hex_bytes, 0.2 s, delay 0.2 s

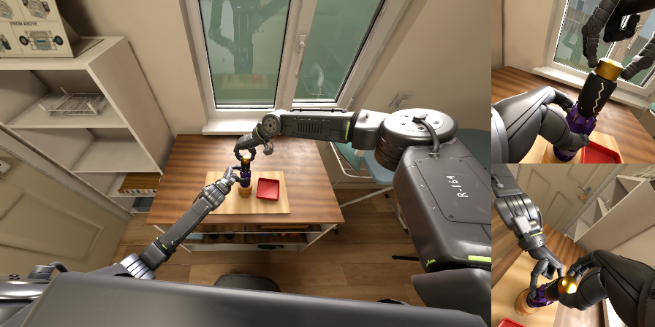R 0 494 412, 3 100 0, -97 3 26, 29, tips 13 18 105, 21 59 106, 5 60 105, -9 36 47, -18 35 43. L -8 599 410, 79 50 35, 40 0 -92, 41, tips 13 -11 104, 20 -64 106, 6 -64 105, -8 -36 47, -18 -35 43. Base. Head 5 52. Camera 761, 0 79 61, 100 0 0

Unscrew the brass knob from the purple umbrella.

8117F881281F80BBC68FA8008008008008008008008008008008008008008008007FD7FD7FB800800800AD9800800800800800800800800800800800800800800800800800800800800
